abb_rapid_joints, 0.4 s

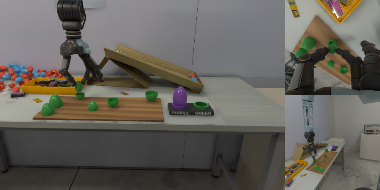R joints -3 82 1 89 -2 8 50, 672 42 96, 0 0 -100, 71 -71 0, 20, tips 0 -23 176, 30 95 176, 0 20 179, -30 94 176. Torso joints 909. Camera -148 -324 355, 93 10 -35, 11 -99 1
MoveAbsJ [-3.3,82.3,0.6,89.0,-2.2,8.5,50.5], vmax, fine, tool0;
g_MoveTo 19.8;
Set_thumb [0.0,-23.0,176.1];
Set_index [30.3,94.6,176.3];
Set_middle [0.0,20.1,178.5];
Set_ring [-30.3,94.2,176.4];
Set_torso [908.9];

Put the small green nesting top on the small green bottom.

MoveAbsJ [-3.3,86.0,0.6,85.5,-2.0,8.3,50.2], vmax, fine, tool0;
g_MoveTo 4.9;
Set_thumb [0.0,-15.3,173.8];
Set_index [30.3,95.3,176.4];
Set_middle [0.0,8.5,174.5];
Set_ring [-30.3,94.0,176.4];
